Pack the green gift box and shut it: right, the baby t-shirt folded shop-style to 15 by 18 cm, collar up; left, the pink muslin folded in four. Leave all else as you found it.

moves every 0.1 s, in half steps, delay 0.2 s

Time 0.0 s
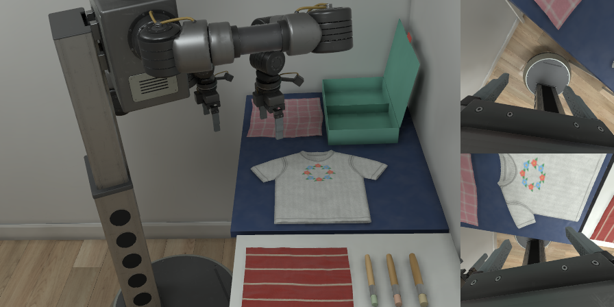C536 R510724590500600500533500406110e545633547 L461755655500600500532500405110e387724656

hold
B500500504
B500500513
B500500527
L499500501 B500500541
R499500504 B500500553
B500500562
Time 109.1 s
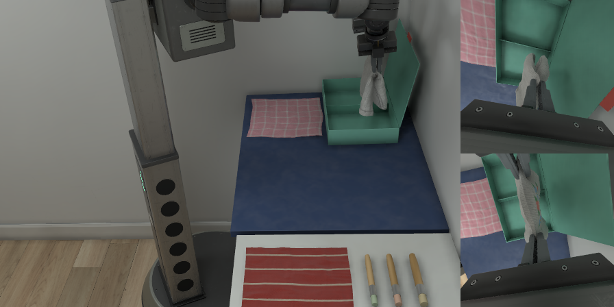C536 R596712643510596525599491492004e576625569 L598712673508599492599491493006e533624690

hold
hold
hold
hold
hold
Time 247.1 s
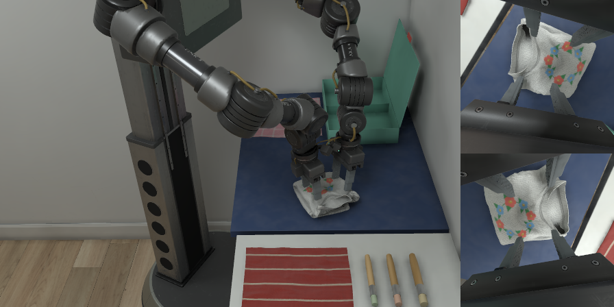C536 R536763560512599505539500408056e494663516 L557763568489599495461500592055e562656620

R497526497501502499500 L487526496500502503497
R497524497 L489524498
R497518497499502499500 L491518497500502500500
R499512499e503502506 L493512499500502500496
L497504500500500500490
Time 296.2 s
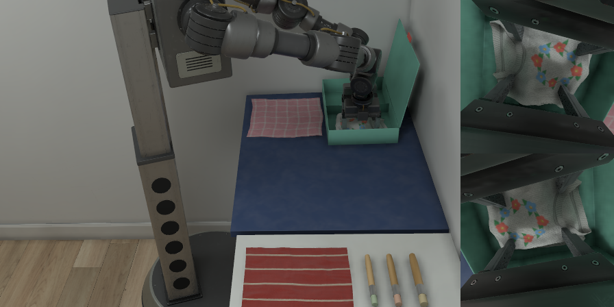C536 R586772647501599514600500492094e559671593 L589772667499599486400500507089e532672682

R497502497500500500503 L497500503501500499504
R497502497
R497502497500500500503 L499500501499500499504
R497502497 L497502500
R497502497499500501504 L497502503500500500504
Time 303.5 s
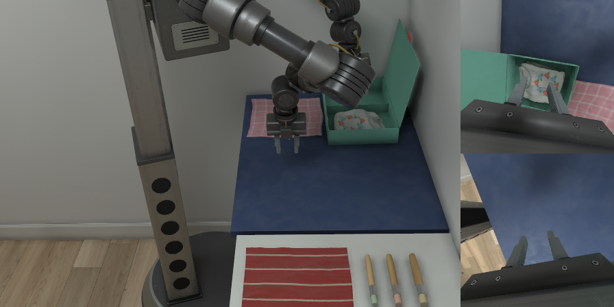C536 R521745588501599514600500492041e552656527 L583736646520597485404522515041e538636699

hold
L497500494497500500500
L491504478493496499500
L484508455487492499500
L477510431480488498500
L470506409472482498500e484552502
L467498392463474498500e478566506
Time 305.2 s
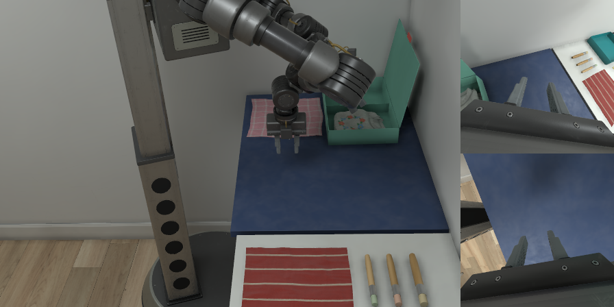C536 R521745588501599514600500492041e552656528 L577718604556566450448481416041e510684700

L491528662458392545500e388572502
L466548674463396548500e388562502
L440560677469400548500e391552502
L416568674475404547500
L397570662479410546500
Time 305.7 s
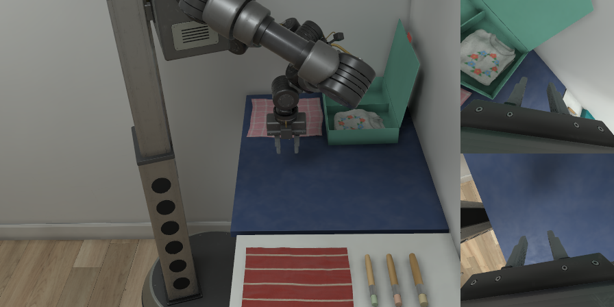C536 R521745588501599514600500492041e552656527 L576721637563575479535448422041e487699700

L390562643483418542500
L389552621486428539500
L395544597490440534500e431510504
L406534576492452529500
L425524556496462521500
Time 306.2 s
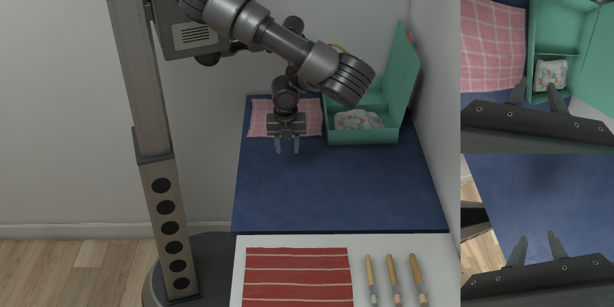C536 R521745589501599514600500492041e552656527 L551737677536593502592465484041e461708700

L449514537498474514500
L474508519499486507500
L490504507
L499500501
hold
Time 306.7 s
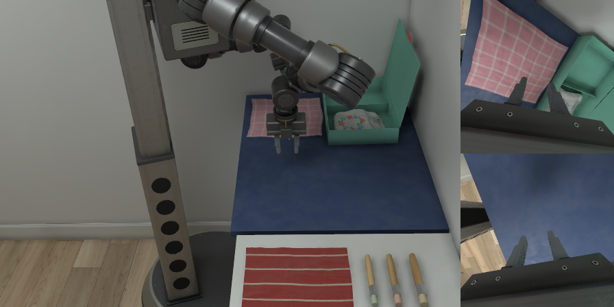C536 R521745589501599514600500492041e552656528 L534743690518598505597481515041e450709700

hold
R499500513 L500502503501502501500
R499500527 L497508509500502503500
R503502552 L495516517502504504500
R505504573497502500500 L494522524502506504500
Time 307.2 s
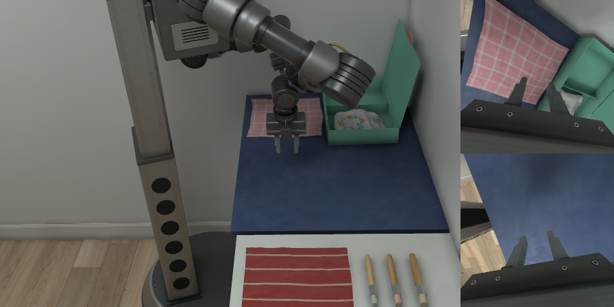C536 R521745590501599514600500492041e552656528 L534744690518598506597482514041e450709701

R504508592e529510624 L491526530502508507500
R503510602e521508630 L490530534502510507500
R503514602497500500500 L490532531502510507500
R503516599 L490532529502510507500
R501518592497500500500 L492530526503510508500
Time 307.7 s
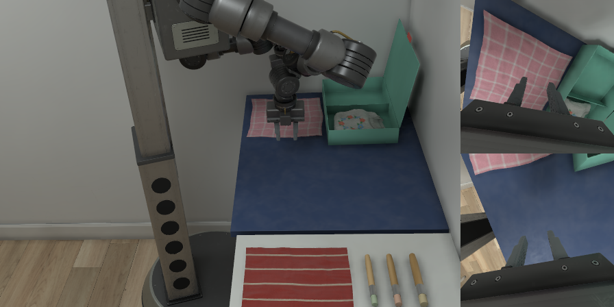C536 R522747611501599513600500491041e558659553 L532750698513599506599487507041e449709699

R501520589497502500500 L492530526503510508500
R501522586 L494530524502510507500
R501526586497500500500 L492530523502510507500
R498532586e473514581 L492530517503510508500
R498536586e469514580 L493528516503510508500
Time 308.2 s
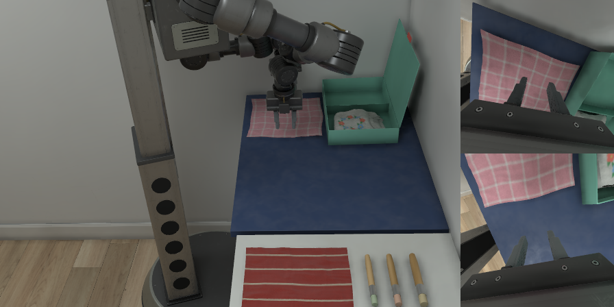C536 R523752634501599510600500490041e556663578 L530758704506600507600494498041e449709698

R500542582499502501500e464516573 L495528514502510507500
R501544575 L495528511503508506500
R502544559499502499500 L496528507502506504500
R500542544499500499500 L497528506
R501540528 L499528504500500500500
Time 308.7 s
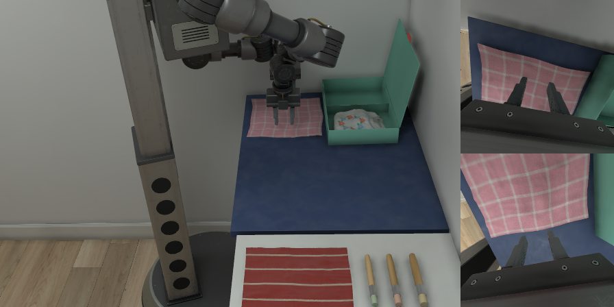C536 R523762655500600508599501490041e548667598 L528766708501600509599500490041e450709700

R501538517 L499528504
R502532510 L500524503
R500526506 L499520501
R500518503 L500514500
R499512501 L500510500
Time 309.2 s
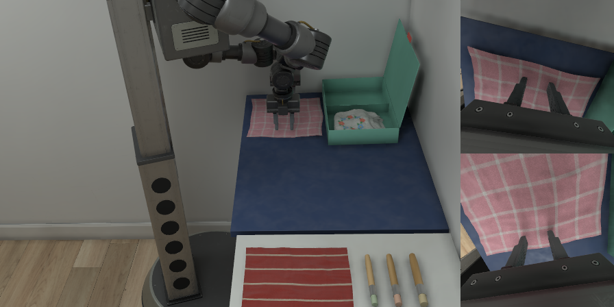C536 R523772661500600507599500490041e540671605 L528773709500600509599501489041e451709700

R500506500
R500502500
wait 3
R500502500 L500502500
R500504500 L500506500
R500506500 L500506500
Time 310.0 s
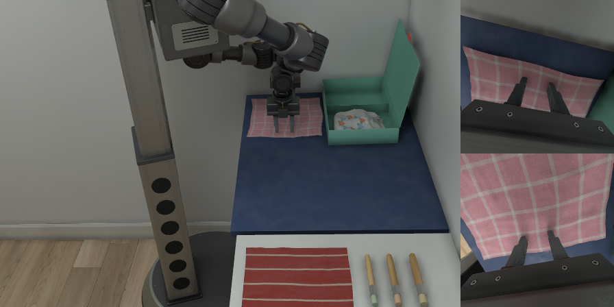C536 R523774661501600507599500490041e538673606 L528774709500600509599501489041e451709700

R500506500 L500506500
R500506500 L500506500
R500506500500500500497 L499508501500500500497
L499506501
R500504500500500500492 L499506501500500500492
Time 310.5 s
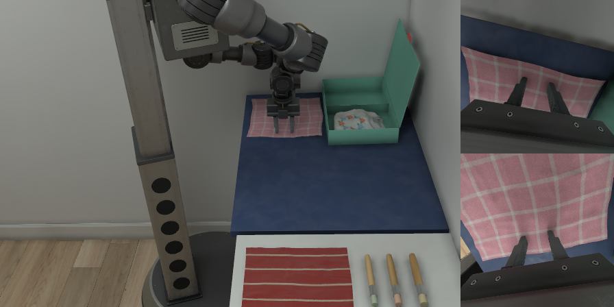C536 R523775661501600507599500490041e538673606 L528775709501600509599500489041e451709700

hold
R501506499500502500503
hold
R501504499500500500497 L500506500501500501497
L500506500501500501508
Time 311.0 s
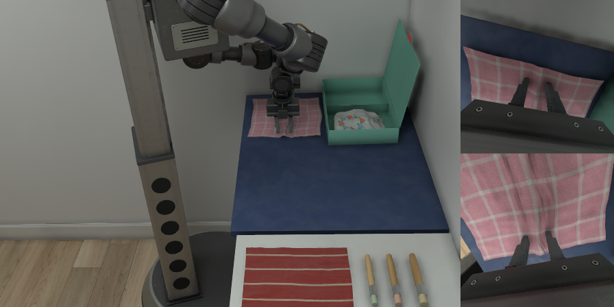C536 R523775662501600507599500490033e538673606 L528775709501600509599500489033e451709700

hold
hold
R503506500500500500497 L499506501499500501496
R503506500500500500497
L500506500500500500495
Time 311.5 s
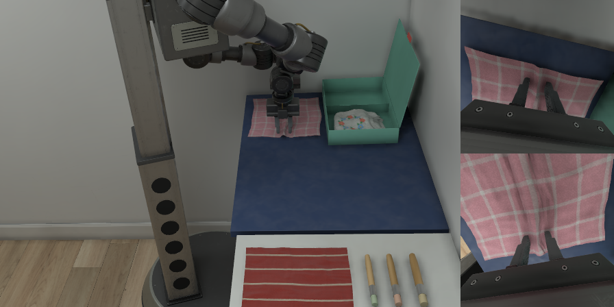C536 R523775662501600507599500490030e538673606 L528775709501600509599500489031e451709701

R501504499
L499506501
hold
R503504500500500500495 L499506501501500501497
hold
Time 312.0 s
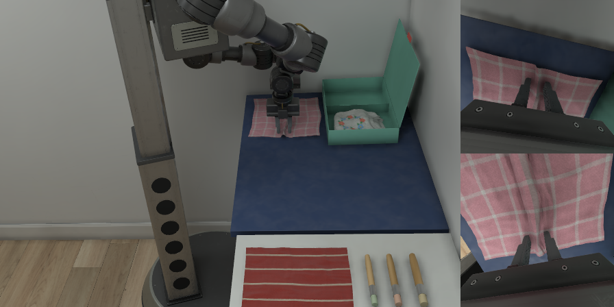C536 R523775662501600507599500490028e538673606 L528775709501600509599500489026e451709700

hold
hold
R501506499500502500496 L499506501499500501495
hold
R501504499
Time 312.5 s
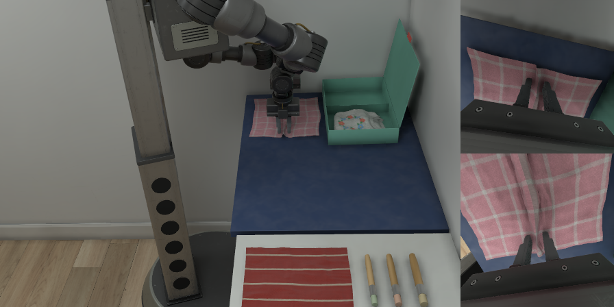C536 R523775662501600507599500490019e538673606 L528775709501600509599500489019e451709700

hold
R500506500500500500496 L499506501500500500496
hold
R501504499
hold
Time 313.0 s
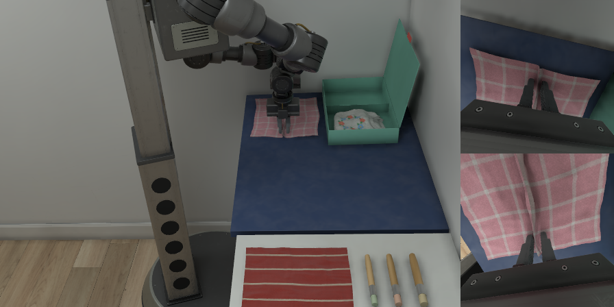C536 R523775662501600507599500489015e538673606 L528775709501600508599500489015e451709700

R503504500500500500496 L499506501501500501496
hold
R501506499
hold
R501504499500500500497 L499508501500500500497
hold
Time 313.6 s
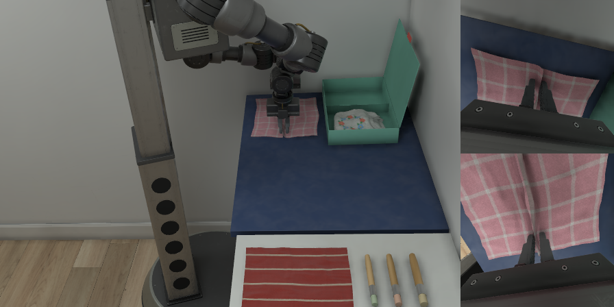C536 R523775662501600507599500489011e538673606 L528775709501600509599500489011e451709700

R503506500 L499506501
hold
R503506500500500500497 L499506501501500501497
R503504500
R503504500500500500505 L499506501499500501505
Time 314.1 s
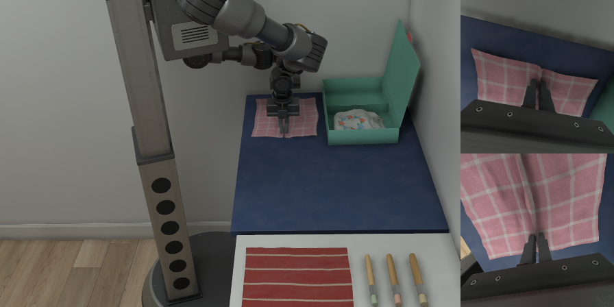C536 R523775662500600507599500490002e538673606 L528775709501600509599500489002e451709700

hold
hold
R501506499500500500495 L499506501501500501495
hold
hold
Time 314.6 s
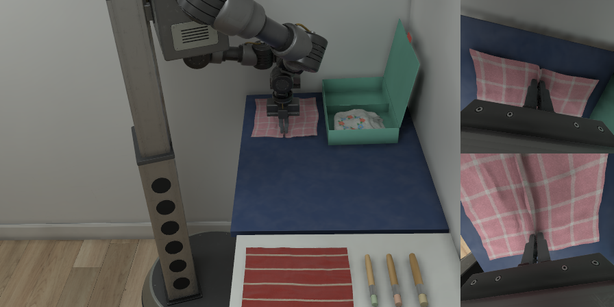C536 R523775662500600507599500490004e538673606 L528775709501600508599500489004e451709700

R501504499 L499508501500500500500
hold
R503506500 L499506501
hold
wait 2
R501502499499502499500 L497502500
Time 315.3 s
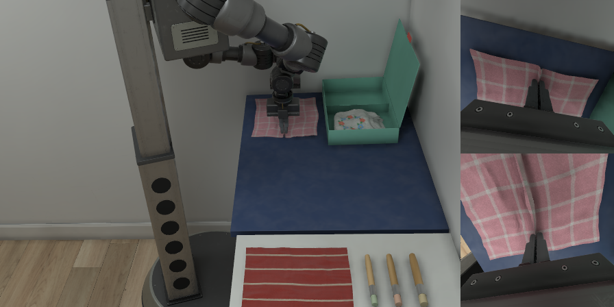C536 R523775662500600507599501490002e538673606 L528775709501600509599500489002e451709700

R500496497 L497496500
R499486499500500497500 L494486500501500499500
R497474497 L494476500
R493468499500500497500 L492468500500500497500
R490464499 L489464500
R490464502498500496500 L489464500500500497500
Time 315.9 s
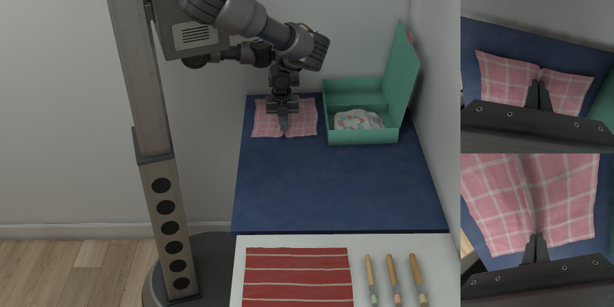C536 R522772661502600507599499489002e539672605 L527772709501600509599500489002e449709701

R490464502 L490464502500500497500
R487464502498500496500 L489466503500500497500
R486464500 L487466502500500497500
R486466500500500497500 L487466499498500496500
R487468499498500496500e505484513 L486466500498500496500
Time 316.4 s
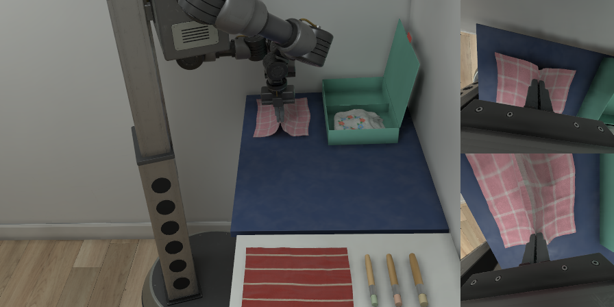C536 R520762662505600507599496489002e541669606 L524763709504600509599497489002e445709700

R486466500500500494500e503482517 L486466500501500496500
R484466502500500494500 L484466502501500496500
R484468502498500496500 L484468502500500494500
R483468501498500496500e498478526 L483470501
R480468501500500494500e501466534 L483468501500500494500
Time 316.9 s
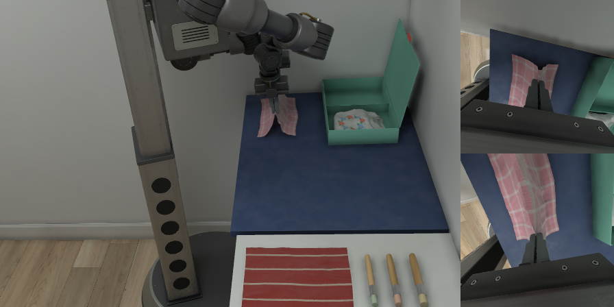C536 R516754662509599507599492489002e542666609 L521754710508599508599493489002e440709699

R480470501500500494500e500460538 L482470502500500494500
R482472502498500496500e495466537 L482472502500500494500
R486476500498502496500e495472531 L483476501
R489484500498502496500e495478526 L489484500500500497500
R493490502e496482519 L494490500
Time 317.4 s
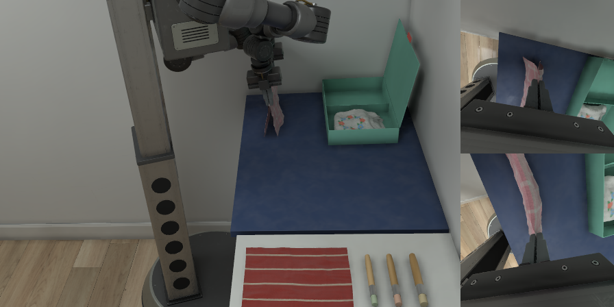C536 R511746662513599506599488489002e542658617 L516746710513599508599488489002e434708696

R497494500e499488510 L497496500
R499498499
hold
hold
hold
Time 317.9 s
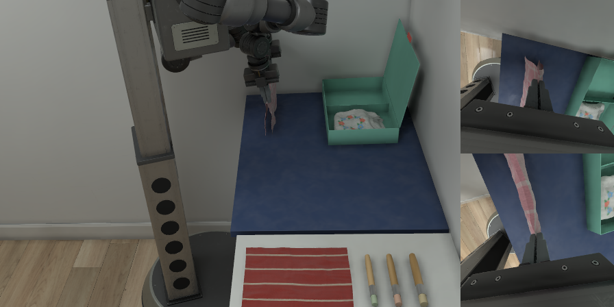C536 R510744662515599506598486489002e541654621 L515744710514599508599487489002e432708696

hold
hold
hold
hold
hold
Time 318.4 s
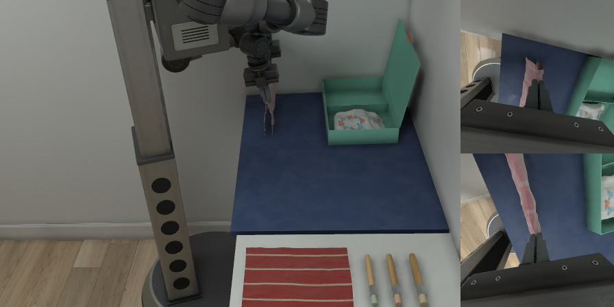C536 R510744662515599506598486489002e541654621 L515744710514599508599487489002e432708696

hold
hold
hold
hold
hold
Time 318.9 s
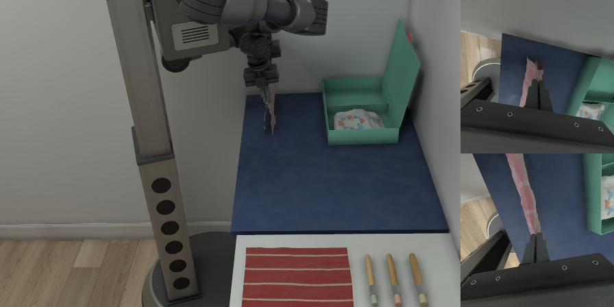C536 R510744662515599506598486489002e541654621 L515744710514599508599487489002e432708696

hold
hold
R503502500500498500500 L503500500
R506504500 L506502500
R511506497501498501500 L513506498
R517510497500500503500 L518508498
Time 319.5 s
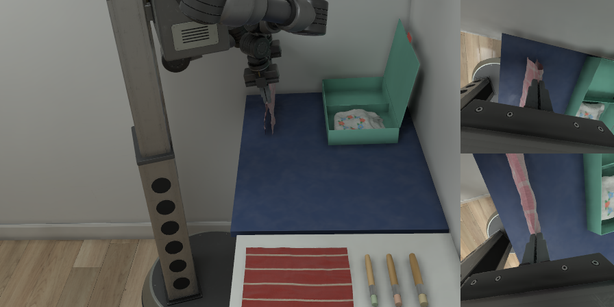C536 R510744662514599506598486489002e542655620 L515744710514599508599487489002e433708696

R524512498500500506500 L525512499500500503500
R527516498500500506500 L528514499500500506500
R530516498502500504500 L530516498500500506500
R530516498500500506500 L530516498500500506500
R530514498502500507500 L530514498500500506500
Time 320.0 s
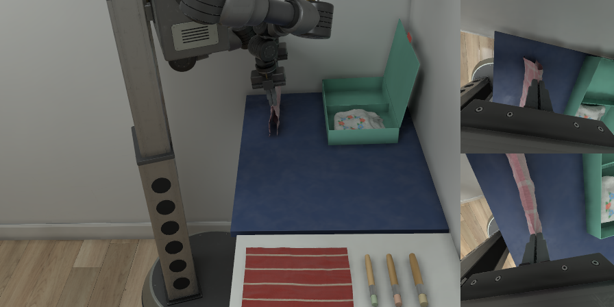C536 R515747662511599506599490490002e544655616 L521747710511599508599490489002e438709697

R532514498502500507500 L530514498500500506500
R532516498502500507500 L532514498502498507500
R534516496500500508500 L534514496502498507500
R532516498500500508500 L532516498500500508500
R532516498500500508500 L531518496500500508500
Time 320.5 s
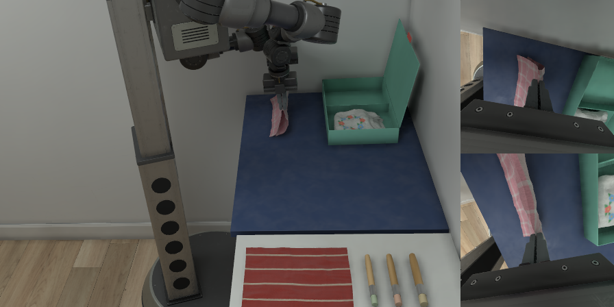C536 R523751661505600507599496489002e548656610 L529751709505599509599496490002e448709700

R530520498500498508500 L532518498500500508500
R532522498500498508500 L532520498500500508500
R532524498500500508500 L532524498500500508500
R532526498502500510500e503502491 L530526498500500508500
R530526498502500510500 L530526498500500508500
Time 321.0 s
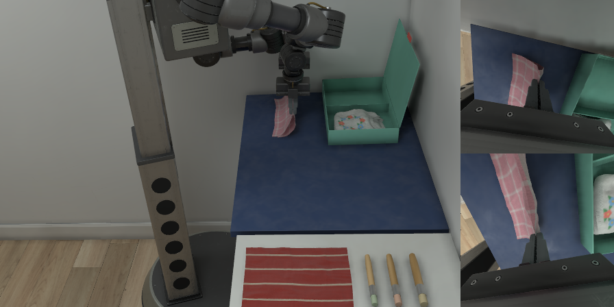C536 R532756661497600507599504490002e550657605 L537756708497600509599504490002e460708701

R530526498502500510500 L530526498502500510500
R525528496500500508500 L527526498502500510500
R524528498500500508500 L524526498500500508500
R521528498500500508500 L524526498500498508500
R521526498500500508500 L521526498500498508500
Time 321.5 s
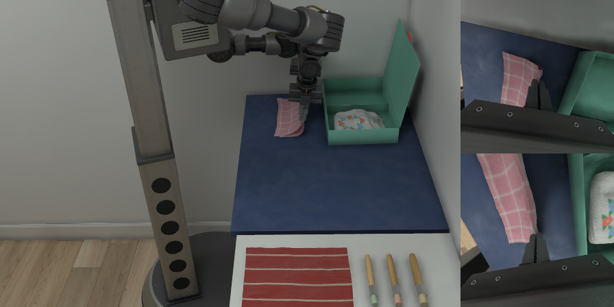C536 R539763660488599508599512490002e549659604 L544763708489599510599512490002e472705701

R521526498502500507500 L521526498500500508500
R520528499502500507500 L520528499502500507500
R517526499502500507500 L517524499500500506500
R514522500500500506500 L514522500500500506500
R508516500499500504500 L508514500
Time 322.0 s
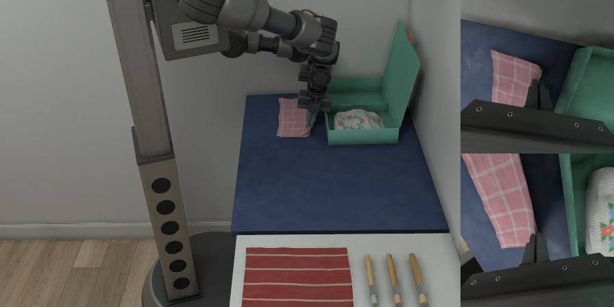C536 R545771660481598509598520491002e545663607 L550771707481598510598520491002e483701701

R504510498500498503500 L506508500500500503500
L501504499
hold
R500500500
hold
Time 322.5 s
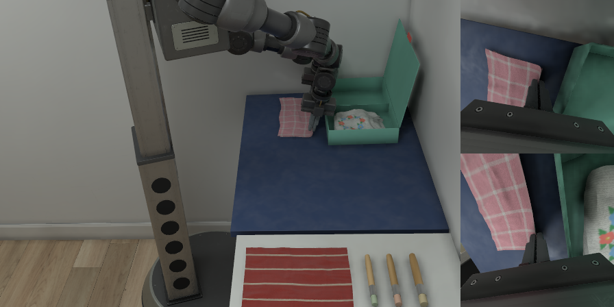C536 R546774659478597509597523491002e541665611 L552773707478597510597522491002e489699700

hold
hold
R500498500500500500510 L500498500500500500510
R501496499500500500516 L500496500500500500516
R501496499 L500496500
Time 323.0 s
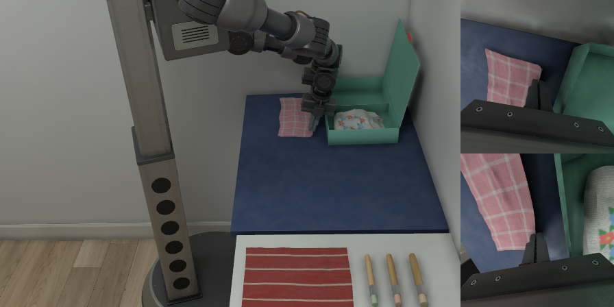C536 R546774660478597509597522491004e541665611 L552773707479597510597522491002e489699700

R500496500 L500496500
R500496500 L501496499
R501494499 L501496499
R501492499 L501492499500502500500
R500490500 L500488500500504500500
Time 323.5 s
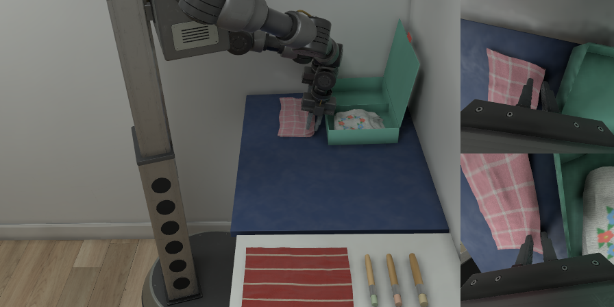C536 R547773659478597508597522491018e542665611 L552772707479597510597522491018e489699700

R500482497 L500480500500506500500
R500474494500500500503 L501474499499510499503
R500468492 L500468497499512499500
R500464489500500500504 L500466497497512500504
R498464484 L500470497497514500500
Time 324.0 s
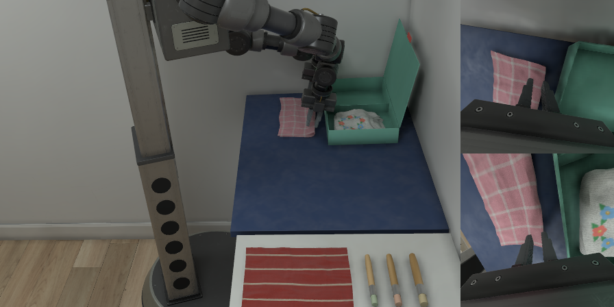C536 R547768659478597509597522491018e545663608 L552768707480597511597522485018e487699700

R498468482 L500480497497516500503
R495470476501500499500 L497488494497524500500
R492470468500500497504e531478455 L496492493496532499500
R487472455500500494500 L488494489494536497500
R481472447500500494500 L484496485494538497505
